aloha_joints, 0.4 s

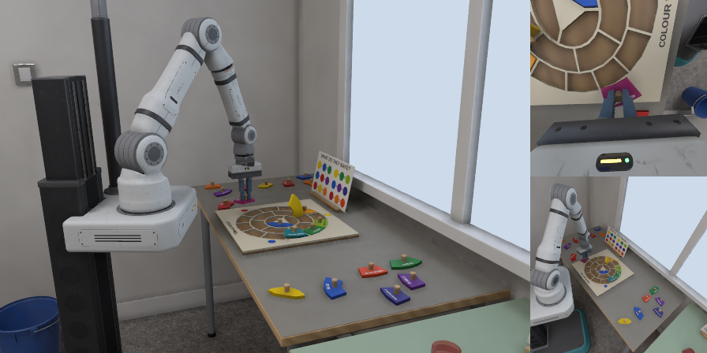R joints -54 33 125 0 22 -61, 310 340 75, 0 -1 -100, -91 -42 1, 13. Torso joints 483. Base. Camera 482 -1238 575, -6 96 -26, 100 6 -2
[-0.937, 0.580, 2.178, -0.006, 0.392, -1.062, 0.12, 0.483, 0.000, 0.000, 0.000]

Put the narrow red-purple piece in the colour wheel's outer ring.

[-0.833, 0.544, 2.318, -0.013, 0.286, -1.731, 0.00, 0.483, 0.000, 0.000, 0.000]
